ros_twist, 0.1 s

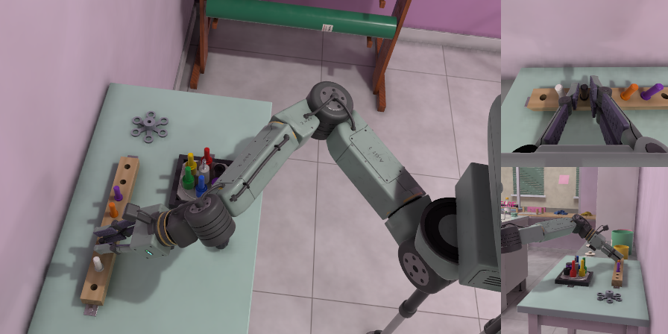R 853 78 61, 82 4 -57, 5 -100 0, 18. Base. Camera 558 535 1054, 4 -57 -82, -98 -17 7

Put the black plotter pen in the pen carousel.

twist: {linear: {x: 0.000, y: 0.000, z: 0.000}, angular: {x: 0.00, y: 0.00, z: 0.00}}
gripper: {position: 0.008}
cmd_vel: {linear: {x: 0.000, y: 0.000}, angular: {z: 0.00}}
